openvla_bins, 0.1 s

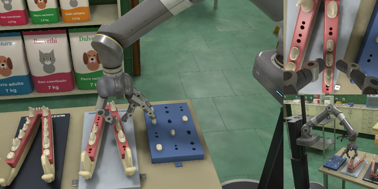R -78 76 1075, 5 81 59, 97 -19 18, 19, tips 0 -22 176, 30 111 168, 0 20 178, -30 110 167. Base. Camera 1754, -2 -81 -59

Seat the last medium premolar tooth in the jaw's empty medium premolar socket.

136 122 130 127 128 130 32 128 128 128 128 130 126 128 128 128 128 131 126 128 128 128
